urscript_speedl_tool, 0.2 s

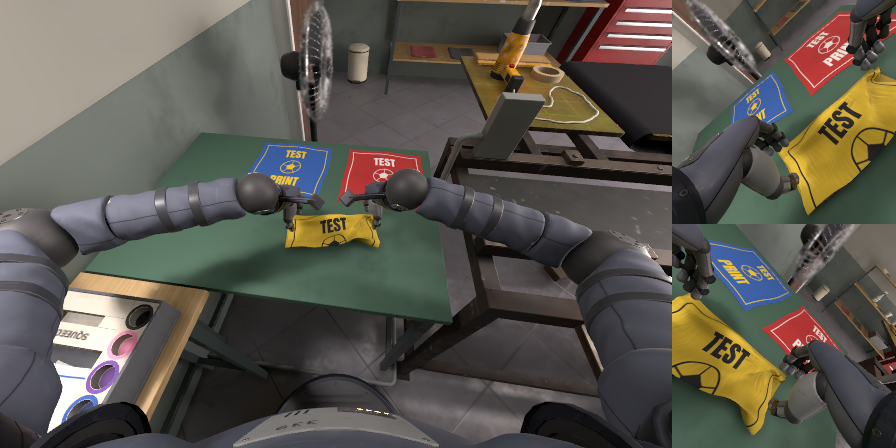R 95 503 420, 0 100 0, -14 0 99, 46, tips 15 17 124, 21 77 126, 4 77 125, -13 77 122, -28 80 109. L -110 507 414, 0 100 0, -13 0 -99, 42, tips 15 -19 124, 21 -75 125, 4 -75 125, -12 -76 121, -28 -78 110. Base. Head 0 52. Camera 558, 0 79 62, 100 0 0

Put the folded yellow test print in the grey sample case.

speedl(in_tool([0.016, -0.087, -0.015, 0.00, 0.00, 0.00]), a=5) # right
rq_move(121) # right
set_thumb([0.000, -0.007, 0.000]) # right
set_index([0.000, 0.008, 0.000]) # right
set_middle([0.000, 0.008, 0.000]) # right
set_ring([0.000, 0.000, 0.000]) # right
set_little([0.000, 0.000, 0.000]) # right
speedl(in_tool([0.005, 0.077, -0.015, 0.00, 0.00, 0.00]), a=5) # left
rq_move(129) # left
set_thumb([0.000, 0.016, 0.001]) # left
set_index([0.000, -0.009, 0.000]) # left
set_middle([0.000, -0.009, 0.000]) # left
set_ring([-0.001, -0.008, -0.001]) # left
set_little([-0.002, -0.009, 0.001]) # left
set_base([0.000, 0.000, 0.00])
set_head([0.00, 0.00])
